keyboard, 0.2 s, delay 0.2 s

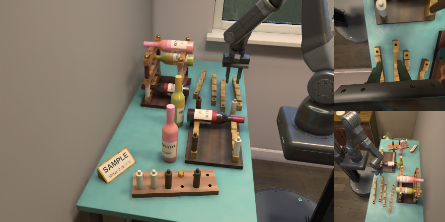R 303 610 1173, -1 100 -1, -99 -1 12, 36. Base. Camera 757, 1 55 83, 100 -1 0

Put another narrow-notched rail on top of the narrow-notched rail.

> d21 f9 w40
